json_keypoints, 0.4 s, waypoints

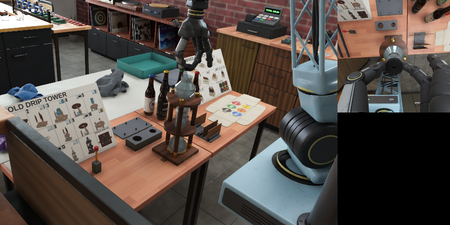R 581 -81 421, 1 0 -100, -6 -100 0, 43, tips 0 -33 176, 30 95 176, 0 33 178, -30 95 177. Base. Camera -95 791 772, 58 -67 -46, -72 -69 10
{"arm": {"points": [580.2, -80.9, 541.4, 582.9, -49.2, 421.5, 578.9, -112.1, 421.3], "thumb": [0.0, -33.5, 175.5], "index": [30.3, 95.1, 176.1], "middle": [0.0, 32.8, 177.8], "ring": [-30.3, 94.8, 176.6]}, "base": [0.0, 0.0, 0.000]}

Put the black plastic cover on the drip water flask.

{"arm": {"points": [565.6, -79.7, 519.5, 583.7, -56.2, 400.8, 580.3, -104.3, 400.5], "thumb": [0.0, -21.1, 172.3], "index": [30.3, 95.2, 176.1], "middle": [0.0, 11.9, 171.8], "ring": [-30.3, 95.4, 176.3]}, "base": [-0.2, 0.0, 0.000]}
